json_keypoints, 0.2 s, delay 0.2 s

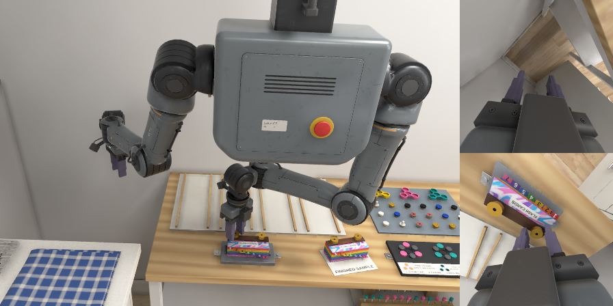R 153 90 838, 1 0 -100, -70 71 0, 34. L 467 527 851, 1 0 -100, -80 -60 0, 47. Base. Camera -809 143 1692, 86 -2 -51, 0 -100 5
{"right": {"points": [152.2, 89.4, 958.3, 172.2, 70.2, 838.4, 134.1, 108.9, 838.1]}, "left": {"points": [466.2, 527.3, 971.3, 440.1, 507.1, 851.2, 493.6, 547.7, 851.5]}, "base": [0.0, 0.0, 0.000]}

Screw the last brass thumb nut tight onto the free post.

{"right": {"points": [152.5, 89.1, 958.5, 168.7, 82.3, 838.5, 137.2, 95.9, 838.4]}, "left": {"points": [466.0, 526.8, 971.2, 439.8, 506.5, 851.1, 493.3, 547.1, 851.3]}}
